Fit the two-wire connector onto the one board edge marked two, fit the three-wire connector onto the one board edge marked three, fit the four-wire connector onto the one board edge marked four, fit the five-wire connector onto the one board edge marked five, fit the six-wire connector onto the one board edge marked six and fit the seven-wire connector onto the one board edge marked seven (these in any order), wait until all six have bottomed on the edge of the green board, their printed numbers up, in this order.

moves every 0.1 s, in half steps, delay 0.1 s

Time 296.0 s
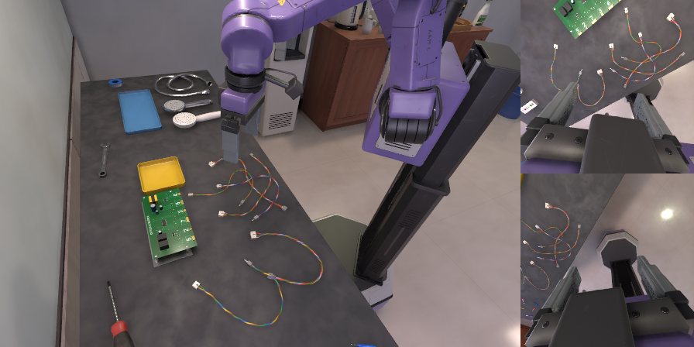C542 R526575461500600500536500593094e589525516 L500589367500600500536500593094e573511402

hold
R500496500 L500496500
R500484500e500484500 L500484500e500484500
R500468500e500468500 L500468500e500468500
R500450500e500452500 L500450500e500452500
R502436501e502444496 L502436501e503446499
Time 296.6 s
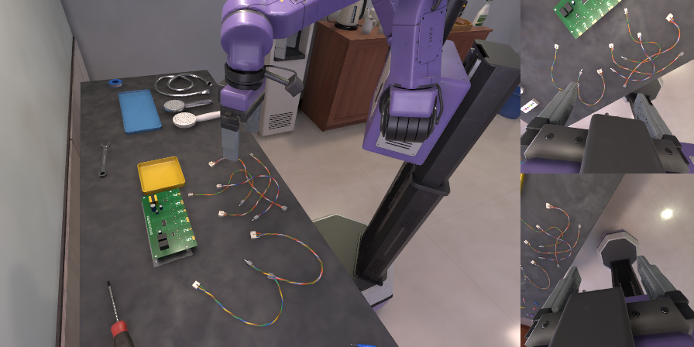C542 R526571461500600500536500593094e589521516 L499586367500600500536500593094e573507402

R502434501e502442496 L502434501e504444500
R502438501e501444498 L500438500e503444499
R500444500e500446500 L500444500e500446500
R500448500e500446500 L500448500e500446500
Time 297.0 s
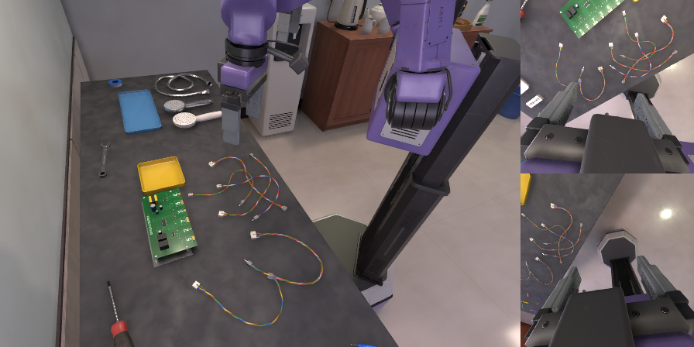C542 R526561461500600500536500593094e590512515 L500576367500600500536500593094e573498402

R500448500e500446500 L500446500e500446500
R500448500e500446500 L500448500e500446500
R500446500e500446500 L500446500e500446500
R500448500e499446502 L500448500e500446500
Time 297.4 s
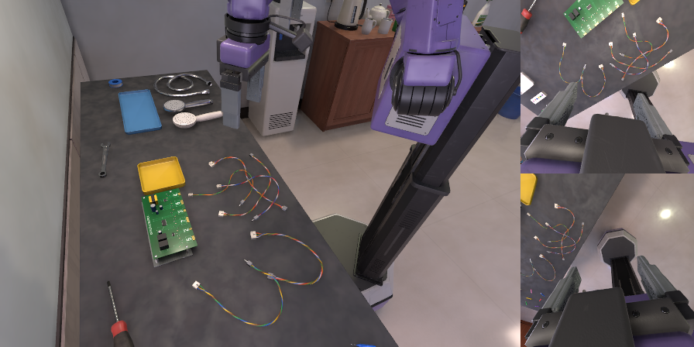C542 R526552461500600500536500593094e590503515 L499567367500600500536500593094e573489402

R500458500e498448504 L500458500e497446501
R500474500e497464505 L500474500e497462501
hold
hold
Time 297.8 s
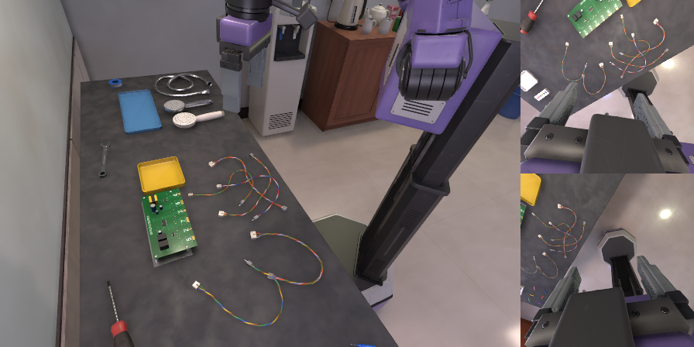C542 R526546461500600500536500593094e589496516 L500561367500600500536500593094e572482402

hold
hold
L499508502501498503500
L499524502500498504500
L496554505502494510500
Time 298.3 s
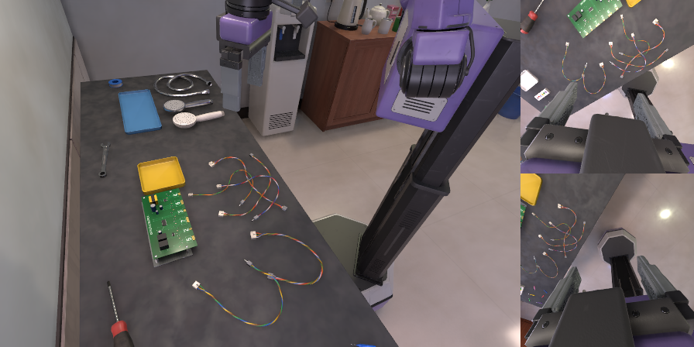C542 R526546461500600500536500593094e589496516 L499561367499600500535500594094e572482402

L493582506503492512460
L490608508504488520460
L487622509505484522460e469508495
L487630509505482527472
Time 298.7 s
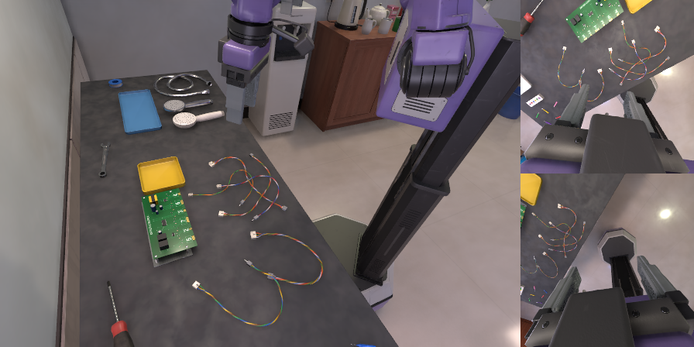C542 R526546461500600500536500593094e589496516 L498572368493600502532501595054e570483401

L488634508505482527500
L490636508504482528500
L490636508504482528500
L490634508504482528500
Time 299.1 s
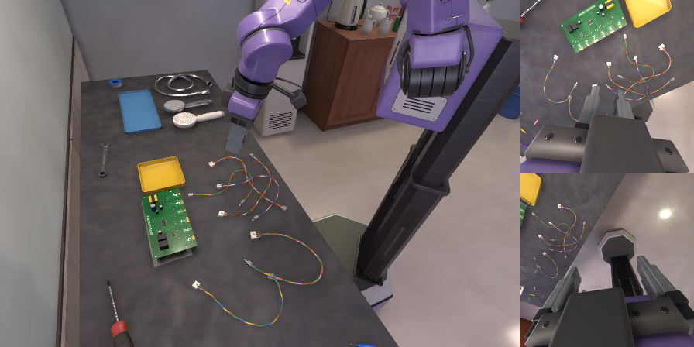C542 R526546461500600500536500593094e589496516 L495597370477597503521501598026e561485393

L488634508504482528500
L488634508505482527500
L490632508504482526500
L490624508504482524500
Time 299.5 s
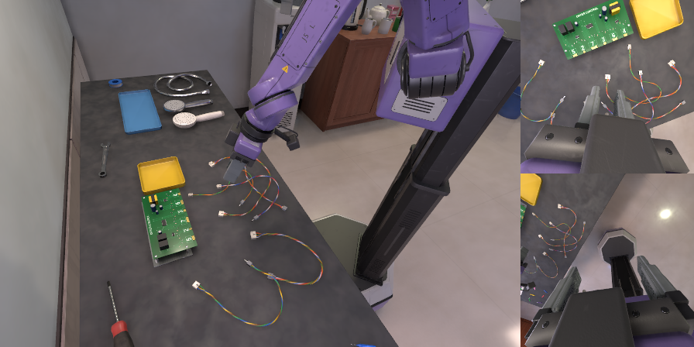C542 R526546461500600500536500593094e589496516 L493619371462593503511501599026e551496365

L490610508504484524500
L492586507502488519500e484624382
L493560506502492514500
L497532503
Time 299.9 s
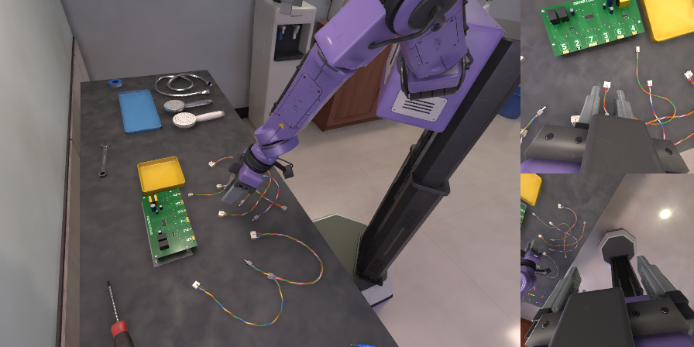C542 R526546461500600500536500593094e589496516 L492637372452588501503500600026e547516343

L499516502
hold
hold
hold
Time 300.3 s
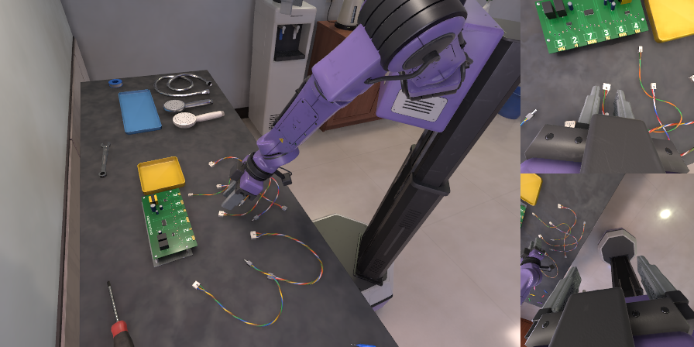C542 R526546461500600500536500593094e589496516 L492640373450587501502500600026e547519341

L496508500
L493520501500502500500
L486538502
L481552502501504498500
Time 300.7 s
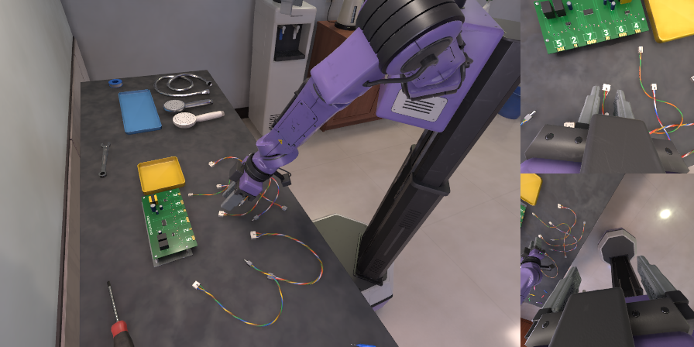C542 R526546461500600500536500593094e589496516 L491642373450587501502500600026e545522340

L481552502
L484542501
L488530501
L494520499
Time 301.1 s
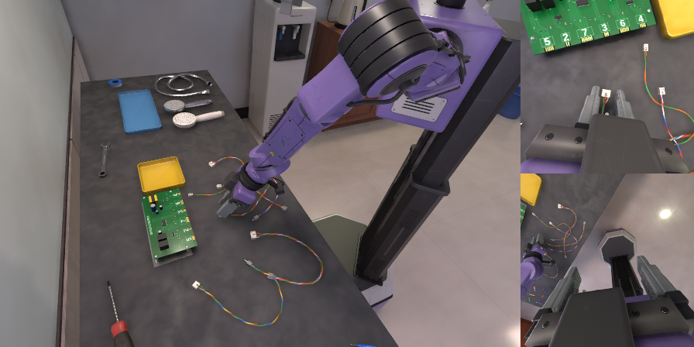C542 R526546461500600500536500593094e589496516 L488649373451587502504500600026e542528340

L496512500
hold
hold
L500500500
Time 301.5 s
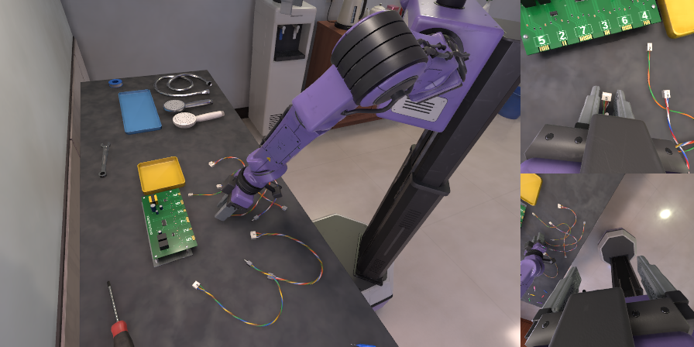C542 R526546461500600500536500593094e589496516 L487652373451587502504500600026e541531340

hold
hold
L500500500500500500474
hold
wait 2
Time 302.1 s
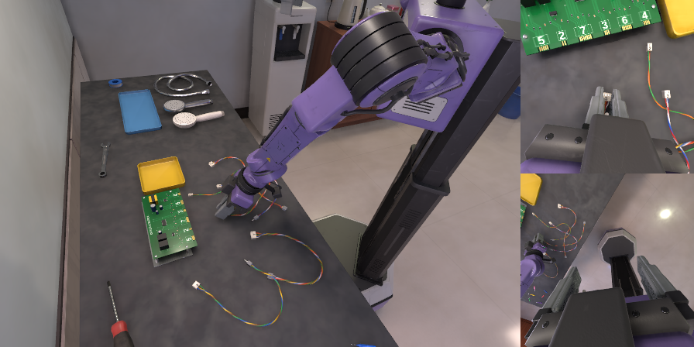C542 R526546461500600500536500593094e589496516 L487652373451587502504500600014e541531340

L502494501
L502486501
L500474491500492500500
L493462472500478500500e512466503
L481462445500464500500
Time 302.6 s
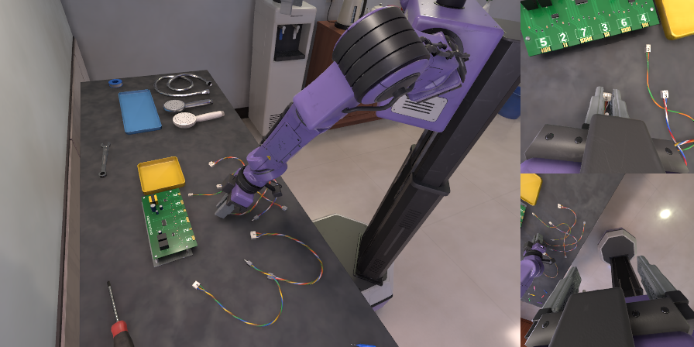C542 R526546461500600500536500593094e589496516 L487650373451587502503500600014e542529340

L467474414500452500500
L457488401499448502500
L455496402499446502500
L461502423498454499500e486506511
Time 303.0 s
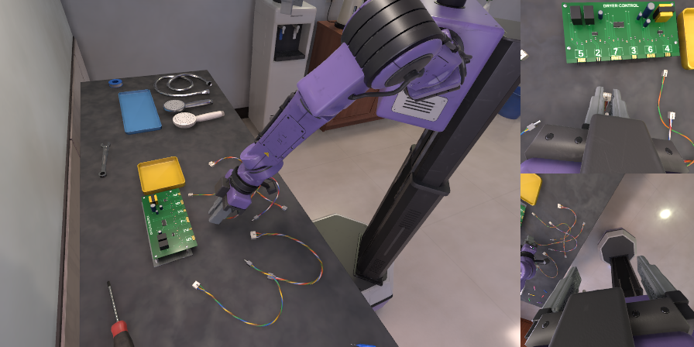C542 R526546461500600500536500593094e589496516 L482645359452587489476499597014e542525341

L467504447498468499500e486508511
L478504472e488512508
Le493506506
hold
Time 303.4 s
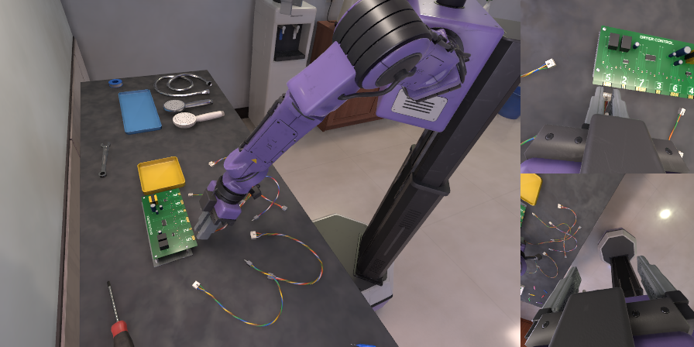C542 R526546461500600500536500593094e589496516 L477646351455587480460500592014e540526343

L498500499
hold
hold
L496500500499498502500
L495500497
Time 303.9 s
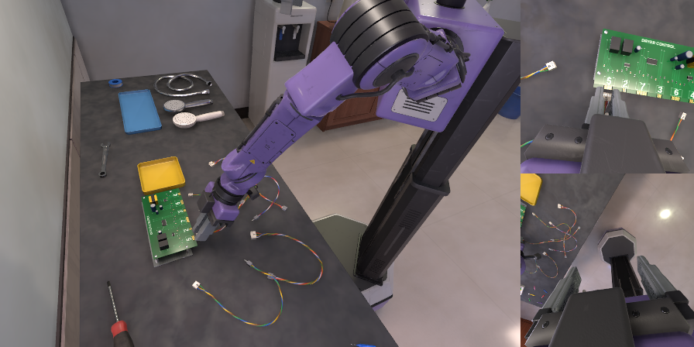C542 R526546461500600500536500593094e589496516 L476646350454587480459500591014e540526343

L491500496
L491500496501500503500
L489500495
L487500494498500504500
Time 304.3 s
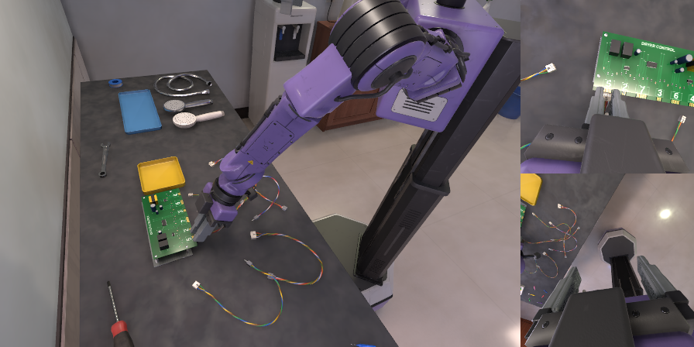C542 R526546461500600500536500593094e589496516 L475646350454586480459500591014e540527343

L485500493498500504500
L484500492
L480502491498500504500
L478502490497500505500
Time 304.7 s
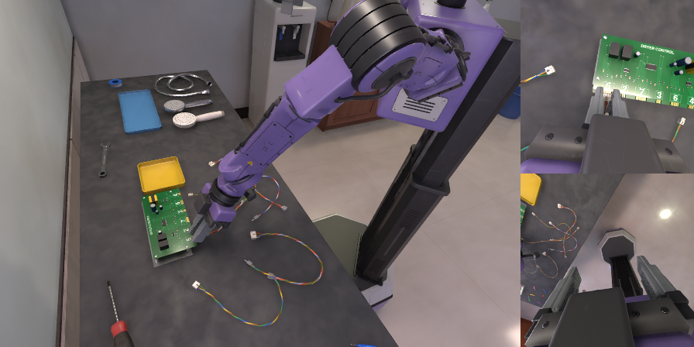C542 R526546461500600500536500593094e589496516 L474646349453586479459499591014e540528343

L478502490
L484502492
L493500497499500502500
L502498501501500498500
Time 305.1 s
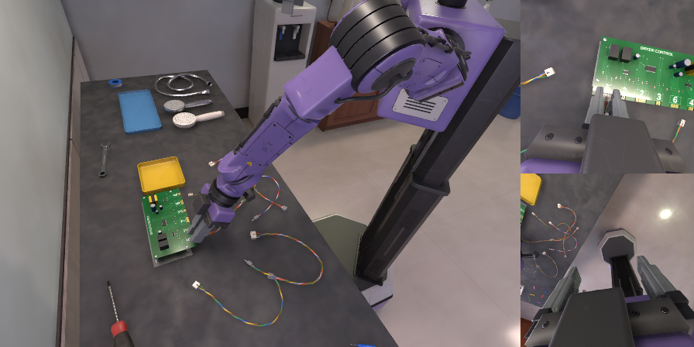C542 R527546461500600500536500593094e589496516 L474646349453586479459499591014e540528343

hold
L504498502
hold
hold
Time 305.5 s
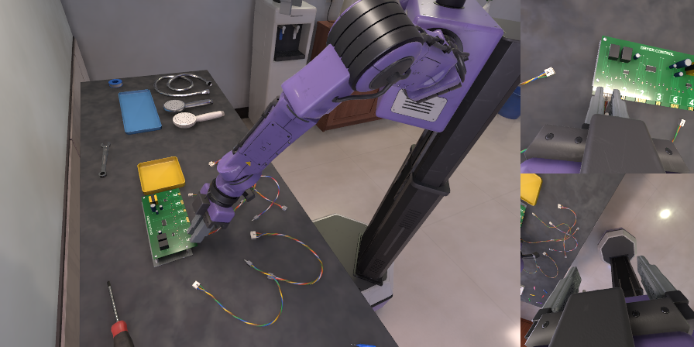C542 R526546461500600500536500593094e589496516 L474646349453586480459499591014e540527343

hold
L504498502500500500514
L504498502500500500506
L502498501
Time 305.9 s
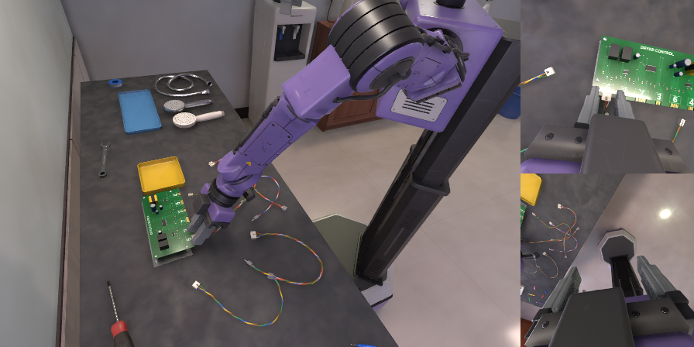C542 R526546461500600500536500593094e589496516 L474646349453586480459499591028e540527343

hold
hold
L504490502
L511476505500500500511
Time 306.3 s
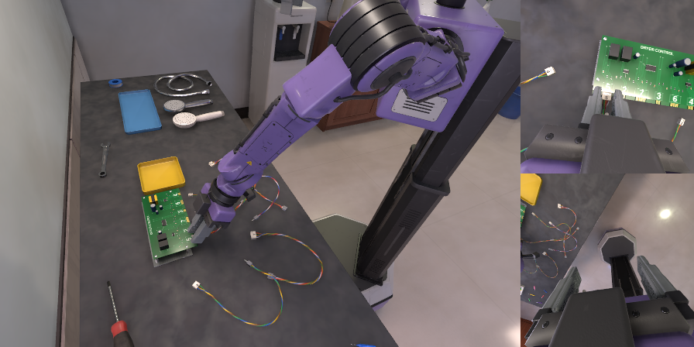C542 R526546461500600500536500593094e589496516 L474646349453586480459499591020e540527343

L529456509500502500500
L551446514500506500500
L582454518498512499500
L609472522498518499500
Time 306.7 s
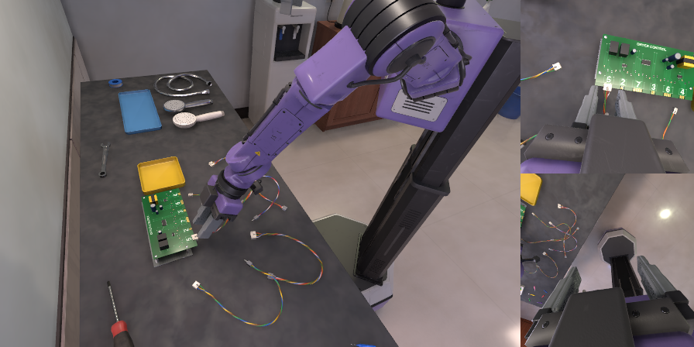C542 R526546461500600500536500593094e589496516 L481638351453586481462500592031e545519342

L625490525499522497500e549458485
L631500525501524498500e537462497
L625512525501524498500e521474503
L611524522501524498500e506492501
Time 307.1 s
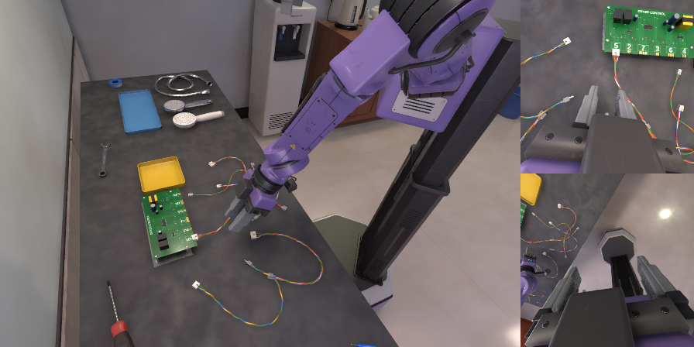C542 R526546461500600500536500593094e589496516 L501638355451586487474500597031e552513340

L584528519501520498500e496506498
L556526513501514498500e493512497
L532518508501508498500e495510497
Le496506498
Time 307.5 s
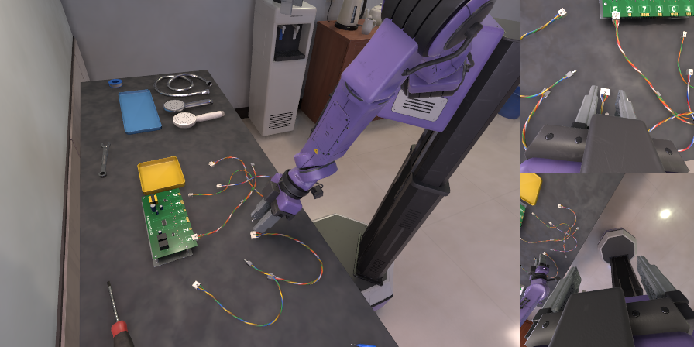C542 R526546461500600500536500593094e589496516 L512642358451587492483500599031e552514340

L505502503500502500500
hold
hold
hold
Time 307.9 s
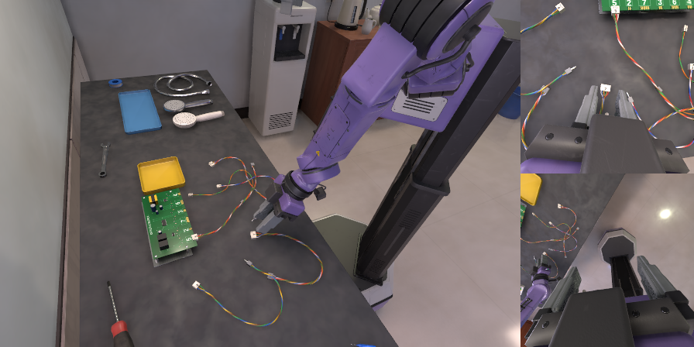C542 R526546461500600500536500593094e589496516 L513642358451587492484500599031e552514340

L493516497e486514502
L486534496e472530503
L482546496e469544497
L482546496e476548491
L486538496e485540489
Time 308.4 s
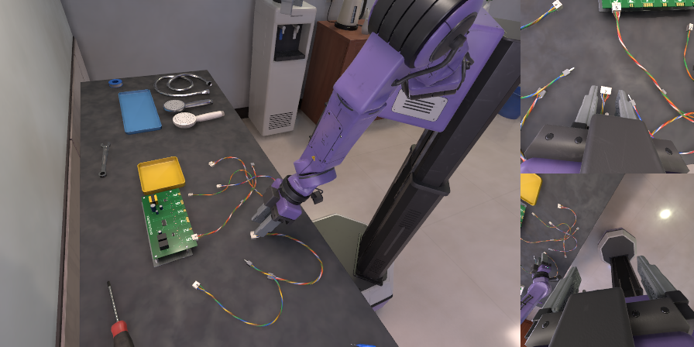C542 R526546461500600500536500593094e589496516 L511647357451587492484500599031e547520339

L490528498e492530490
Le496518494
hold
L500502500
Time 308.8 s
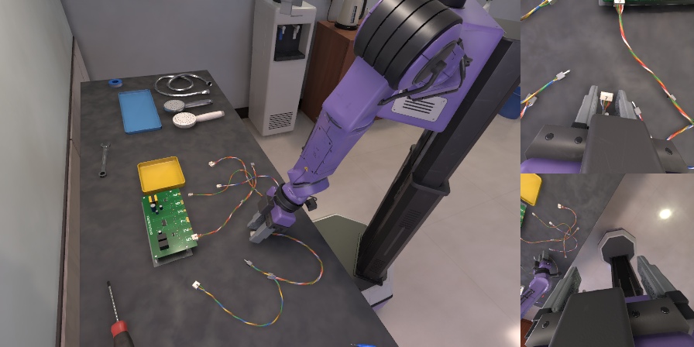C542 R526546461500600500536500593094e589496516 L509652357451587492484500599031e546524338

hold
hold
hold
L500500500500502500469
hold
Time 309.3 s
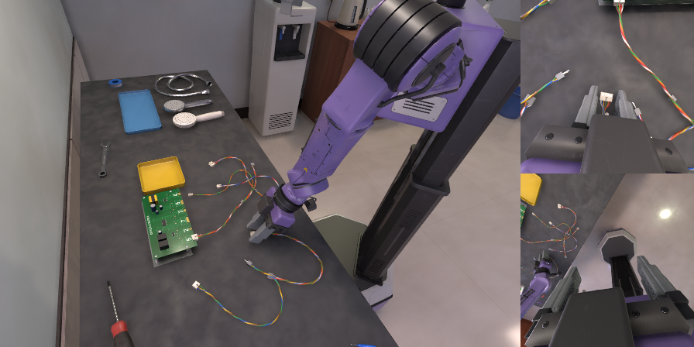C542 R526546461500600500536500593094e589496516 L509652357451587492484500599030e546524338

hold
hold
L502494501
L502484501
L502464501500498500500
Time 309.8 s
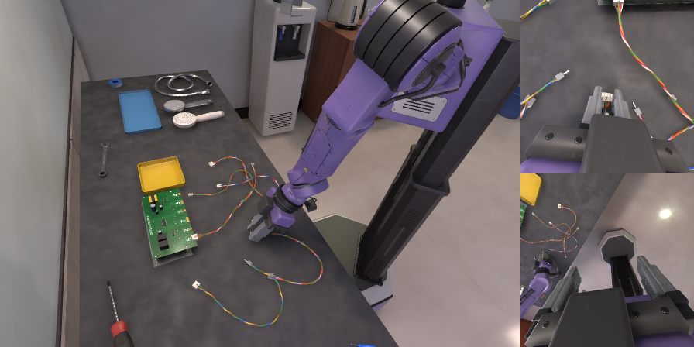C542 R526546461500600500536500593094e589496516 L509651357451587492485500599019e547523338

L499440502500496500500
L477434507500490500500
L439446514500484500500
L402466521500480500500
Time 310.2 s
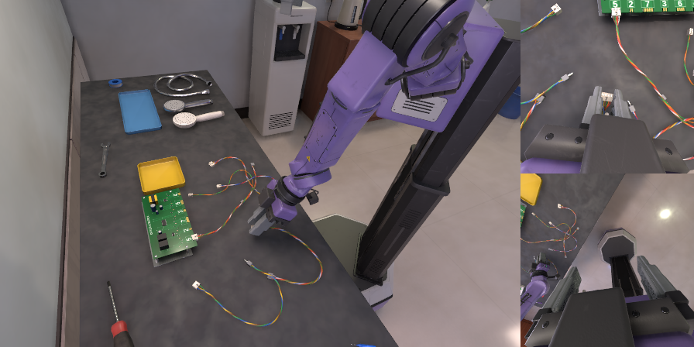C542 R526546461500600500536500593094e589496516 L508643357451587491482500598019e547514345

L378484525500478500500
L368494529501478498500
L364498532501478498500
L378506532501478498500e436522605
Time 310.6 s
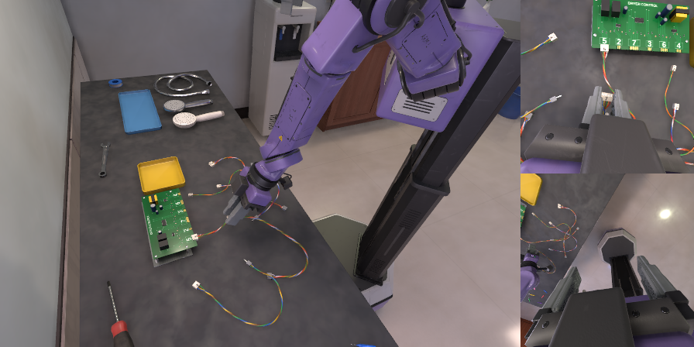C542 R526546461500600500536500593094e589496516 L488640360453587484470501595019e537513360

L398520526502480501500e443536590
L426530517502486501500e455542563
L455534506e469540534
L477528498e482530510
